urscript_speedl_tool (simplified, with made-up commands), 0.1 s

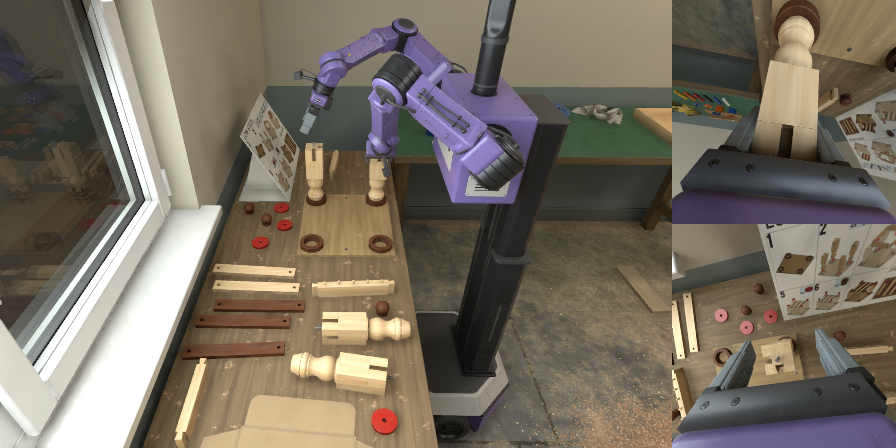R -101 592 1362, -43 90 1, 3 1 100, 84. L 145 713 1343, 2 71 70, -100 0 3, 62. Base. Camera 897, 0 60 80, 100 0 0

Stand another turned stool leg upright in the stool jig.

right: speedl(in_tool([0.000, 0.000, 0.000, 0.00, 0.00, 0.00]), a=5)
right: rq_move(26)
left: speedl(in_tool([0.006, 0.003, 0.009, 0.00, 0.00, 0.00]), a=5)
left: rq_move(26)
set_base([0.000, 0.000, 0.00])
